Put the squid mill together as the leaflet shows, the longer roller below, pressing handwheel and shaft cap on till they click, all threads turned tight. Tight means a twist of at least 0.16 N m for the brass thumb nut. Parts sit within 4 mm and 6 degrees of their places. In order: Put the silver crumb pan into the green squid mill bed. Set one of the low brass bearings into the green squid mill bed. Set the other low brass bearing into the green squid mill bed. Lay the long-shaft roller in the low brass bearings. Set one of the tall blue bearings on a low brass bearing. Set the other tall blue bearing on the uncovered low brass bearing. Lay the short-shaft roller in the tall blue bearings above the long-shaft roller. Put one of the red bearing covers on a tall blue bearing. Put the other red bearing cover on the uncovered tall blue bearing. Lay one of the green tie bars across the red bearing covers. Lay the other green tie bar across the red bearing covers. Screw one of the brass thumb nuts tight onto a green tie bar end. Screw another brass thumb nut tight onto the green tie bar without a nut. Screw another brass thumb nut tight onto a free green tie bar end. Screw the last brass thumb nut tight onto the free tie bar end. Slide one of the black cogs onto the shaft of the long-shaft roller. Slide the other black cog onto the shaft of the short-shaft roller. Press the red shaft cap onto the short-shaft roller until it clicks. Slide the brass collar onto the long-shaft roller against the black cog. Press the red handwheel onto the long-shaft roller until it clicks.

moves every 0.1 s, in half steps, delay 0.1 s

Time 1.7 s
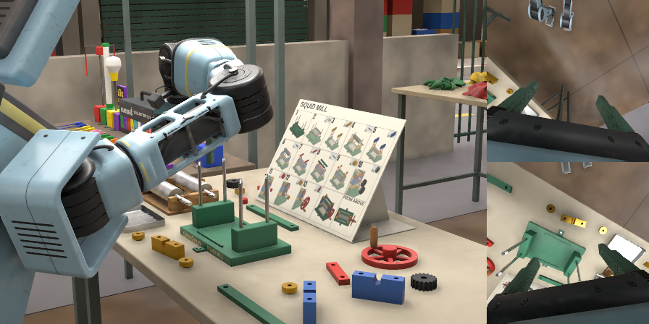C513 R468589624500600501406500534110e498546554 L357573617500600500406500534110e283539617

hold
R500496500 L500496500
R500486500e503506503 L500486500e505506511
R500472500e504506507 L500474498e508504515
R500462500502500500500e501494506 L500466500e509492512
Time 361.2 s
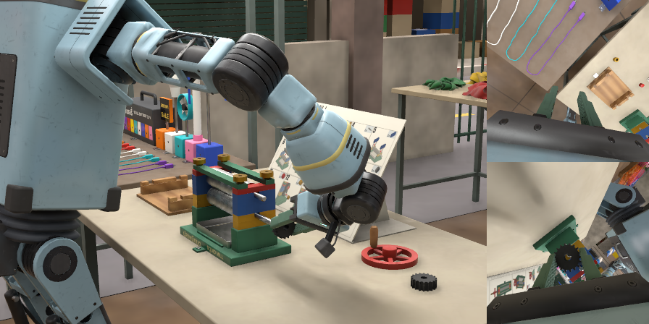C513 R518615587439545565421457456042e502533537 L406563772500600500585500448038e330517765

R483506523
R481506525500502500500
R485504522
R488502517
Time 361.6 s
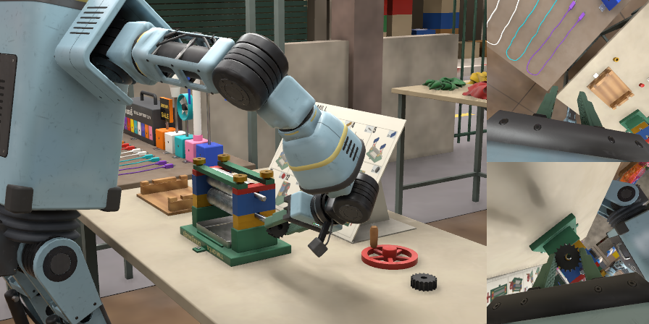C513 R515616592439545565421457456042e502533537 L406563772500600500585500448038e330517765

R491500515
R493500512
hold
R499500502
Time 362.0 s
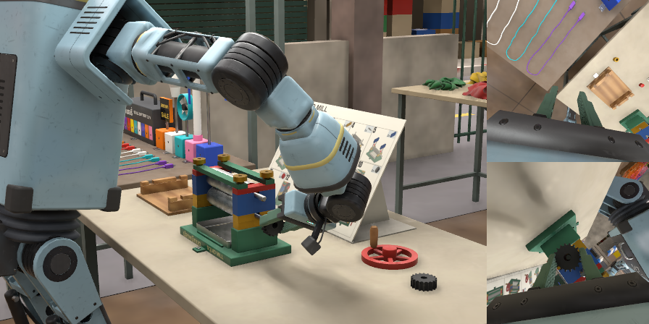C513 R513616595439545565421457457042e502533537 L407563772500600500585500448038e330517765

hold
hold
R494500510
R487500522
R481500531
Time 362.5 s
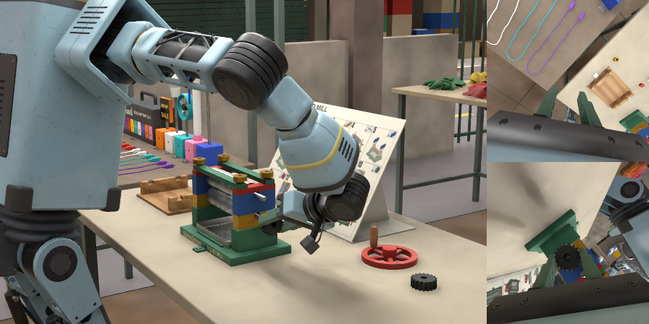C513 R512616596439545565421457457042e502533537 L407563772500600500585500448038e330517765

R478500536
R481500531
R485500524
R490500517
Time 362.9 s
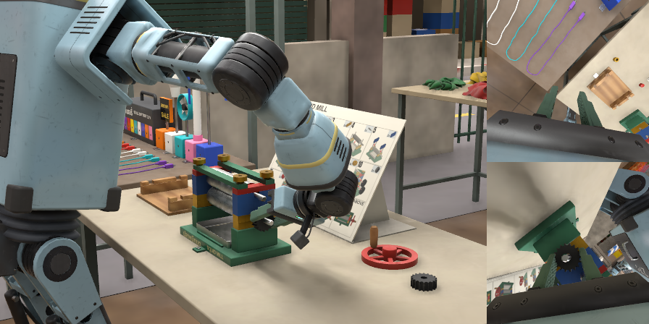C513 R508616603439545565421457457042e502533537 L406563772500600500585500448038e330517765

R493500512
R496500507
hold
hold
